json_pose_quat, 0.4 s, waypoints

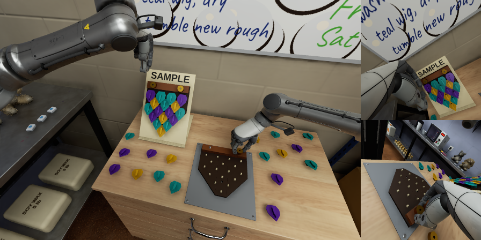R 594 -195 44, -1 -2 -100, -30 95 -1, 10, tips 16 33 134, 17 70 136, 7 47 74, -11 44 65. L 654 162 363, 0 0 -100, -100 0 0, 5, tips 17 -35 122, 19 -66 124, 7 -47 80, -11 -44 71. Base. Camera 138 7 636, 72 7 -69, 9 -100 0
{"right": {"position": [0.594, -0.195, 0.044], "rotation": [0.006, 0.152, -0.988, 0.009], "gripper": 0.010, "thumb": [0.016, 0.033, 0.134], "index": [0.017, 0.070, 0.136], "middle": [0.007, 0.047, 0.074], "ring": [-0.011, 0.044, 0.065]}, "left": {"position": [0.654, 0.162, 0.363], "rotation": [0.001, 0.707, -0.707, -0.001], "gripper": 0.005, "thumb": [0.017, -0.035, 0.122], "index": [0.019, -0.066, 0.124], "middle": [0.007, -0.047, 0.080], "ring": [-0.011, -0.044, 0.071]}, "base": [0.000, 0.000, 0.000]}

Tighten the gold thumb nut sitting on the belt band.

{"right": {"position": [0.595, -0.196, 0.043], "rotation": [0.003, -0.210, -0.978, 0.004], "gripper": 0.000, "thumb": [0.016, 0.042, 0.131], "index": [0.018, 0.057, 0.132], "middle": [0.007, 0.047, 0.070], "ring": [-0.011, 0.045, 0.061]}, "left": {"position": [0.654, 0.162, 0.362], "rotation": [0.000, 0.707, -0.707, -0.001], "middle": [0.007, -0.047, 0.081]}}
